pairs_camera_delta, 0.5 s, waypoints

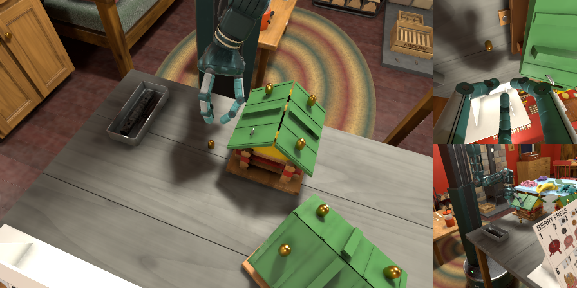R -4 -62 606, -13 97 22, 49 26 -83, 24, tips 0 -21 152, 17 10 152, -18 10 152. Base. Camera 590, 2 -57 -82

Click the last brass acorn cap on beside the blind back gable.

position x=-9 y=+23 z=+36 rotation rx=+34.7 ry=-28.6 rz=-20.9 grip=+1 thumb thumb_x=+0 thumb_y=+0 thumb_z=+0 index index_x=-1 index_y=+0 index_z=-1 middle middle_x=+0 middle_y=+0 middle_z=+0 | base forward=+0 left=+0 turn_left=+0.0
